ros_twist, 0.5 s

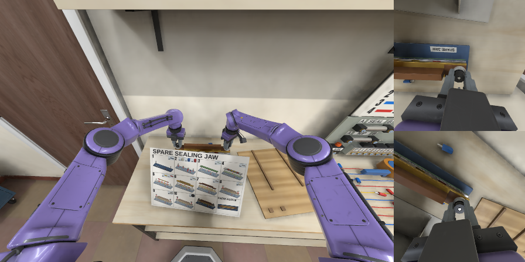R 649 -155 101, 0 0 -100, 68 -73 0, 24. L 647 145 101, 1 1 -100, 14 99 1, 25. Base. Camera 133 4 708, 72 3 -69, 5 -100 0

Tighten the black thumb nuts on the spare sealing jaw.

right_twist: {linear: {x: 0.000, y: 0.000, z: 0.000}, angular: {x: 0.00, y: 0.00, z: -0.29}}
right_gripper: {position: 0.014}
left_twist: {linear: {x: 0.001, y: 0.000, z: 0.000}, angular: {x: -0.01, y: 0.00, z: 0.00}}
left_gripper: {position: 0.014}
cmd_vel: {linear: {x: 0.000, y: 0.000}, angular: {z: 0.000}}
